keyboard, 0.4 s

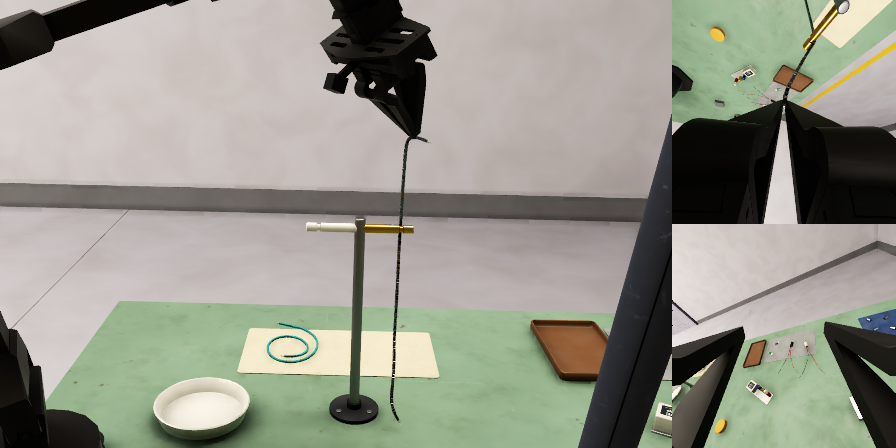R 711 160 584, -21 21 96, 92 37 12, 66. L 81 127 711, 49 83 25, -46 1 89, 2. Camera 487, 1 31 95, 100 -2 0

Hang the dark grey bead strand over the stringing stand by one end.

L> d3 f50 s58 k1 e2 j1 x1
